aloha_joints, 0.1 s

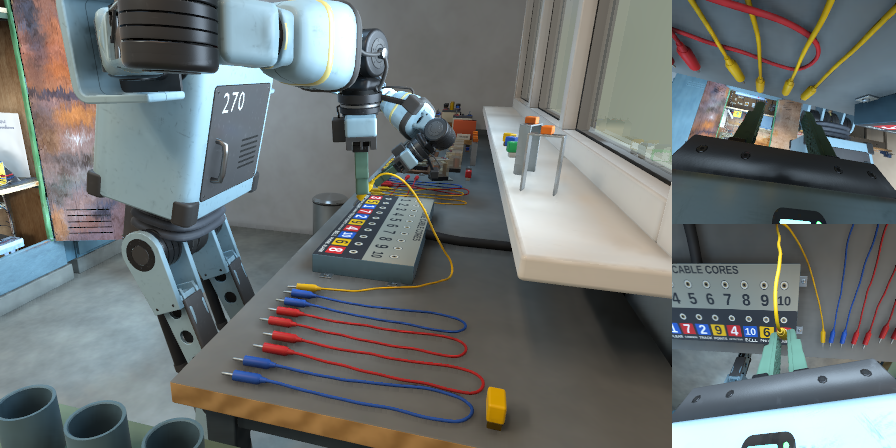R joints 106 51 -95 120 90 -81 56, 402 -198 162, 4 8 -100, 23 -97 -7, 11. L joints 83 51 -94 83 110 -109 38, 338 341 49, -76 -7 -65, 9 -100 1, 52. Torso joints 495. Base. Camera 558 -946 347, -25 92 -32, 96 26 2
[1.454, 0.891, -1.636, 1.442, 1.928, -1.903, 0.669, 0.48, 1.853, 0.889, -1.659, 2.098, 1.567, -1.421, 0.977, 0.10, 0.495, 0.000, 0.000, 0.000]

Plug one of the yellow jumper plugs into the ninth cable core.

[1.451, 0.889, -1.637, 1.439, 1.928, -1.902, 0.666, 0.48, 1.861, 0.867, -1.668, 2.129, 1.432, -1.336, 1.009, 0.00, 0.495, 0.000, 0.000, 0.000]
